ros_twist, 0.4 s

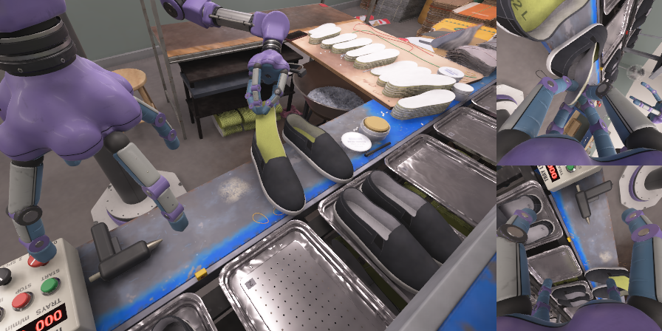R 693 -199 285, 0 0 -100, -13 99 0, 195, tips 0 -110 179, 109 0 179, 0 109 179, -109 0 179. L 625 269 129, 37 -71 -59, 90 13 41, 3, tips 0 7 177, 17 1 177, -1 -16 175, -6 -4 178. Camera 966 -258 564, -40 54 -74, 79 61 1

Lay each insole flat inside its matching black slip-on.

right_twist: {linear: {x: 0.000, y: 0.000, z: 0.000}, angular: {x: 0.00, y: 0.00, z: 0.00}}
right_gripper: {position: 0.195}
right_thumb: {thumb_x: 0.000, thumb_y: 0.000, thumb_z: 0.000}
right_index: {index_x: 0.000, index_y: 0.000, index_z: 0.000}
right_middle: {middle_x: 0.000, middle_y: 0.000, middle_z: 0.000}
right_ring: {ring_x: 0.000, ring_y: 0.000, ring_z: 0.000}
left_twist: {linear: {x: 0.006, y: -0.006, z: -0.004}, angular: {x: 0.00, y: 0.00, z: 0.01}}
left_gripper: {position: 0.000}
left_thumb: {thumb_x: 0.000, thumb_y: 0.000, thumb_z: 0.000}
left_index: {index_x: 0.000, index_y: 0.000, index_z: 0.000}
left_middle: {middle_x: 0.000, middle_y: 0.000, middle_z: 0.000}
left_ring: {ring_x: 0.000, ring_y: 0.000, ring_z: 0.000}
